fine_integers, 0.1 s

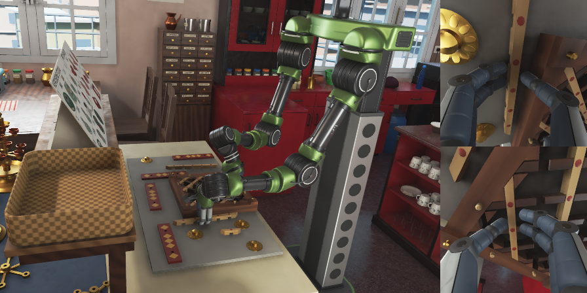R 459 77 66, 7 -9 -99, 71 -69 11, 16, tips 0 -17 145, 12 16 146, -12 16 147. L 597 180 33, 1 -26 -97, 4 -97 26, 19, tips 0 19 145, 12 -18 147, -12 -17 146. Base. Camera 961 1331 808, -31 -87 -37, -95 31 8
45876,7686,6621,27943,11798,447,1556,0,-1676,14502,1151,1626,14589,-1151,1555,14666,59738,18002,3288,28787,538,18,1890,0,1853,14500,1151,-1765,14653,-1151,-1728,14637,0,0,0

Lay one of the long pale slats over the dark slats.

45806,7398,7560,27900,12106,1271,1815,0,-1831,14482,1151,1676,14587,-1152,1763,14662,59734,17984,3048,28798,546,58,1918,0,1862,14496,1152,-1693,14662,-1152,-1723,14631,-1,1,1
